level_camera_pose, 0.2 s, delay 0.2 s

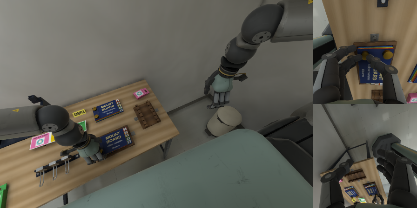R 244 426 329, 0 100 0, 20 0 -98, 60, tips 0 -39 145, 23 38 146, 0 38 146, -23 38 146. L -281 602 141, 0 100 1, -34 -1 94, 9, tips 0 12 144, 23 -29 147, 0 -14 145, -23 -29 146. Base. Head -22 55. Camera 655, 0 82 57, 100 0 0
R561607332500600500520500402060t500500500i500500500m500500500r500500500 L430651285500600501466499594009t500500500i500500500m500500500r500500500 B500500500 E500500

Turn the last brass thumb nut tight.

R561607333500600500520500402060r500501500 L429648286500600500466500594007t500500499i500499500m500503501
